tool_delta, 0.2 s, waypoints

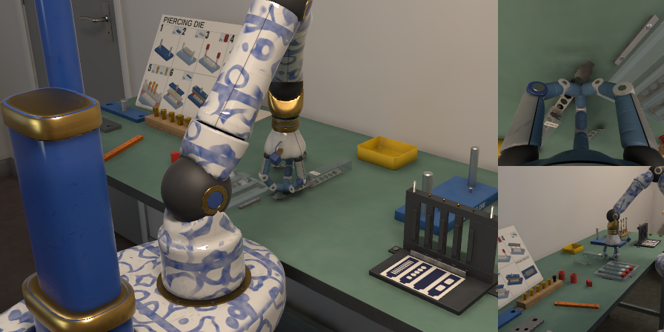R 50 651 1368, -3 100 3, -70 -4 71, 0, tips 0 -7 132, 6 4 134, -7 4 134. Base. Camera 663, -2 40 92, 100 4 0

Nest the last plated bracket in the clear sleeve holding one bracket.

R461498500501499500501t500502499i494496495m507496495 B500500500
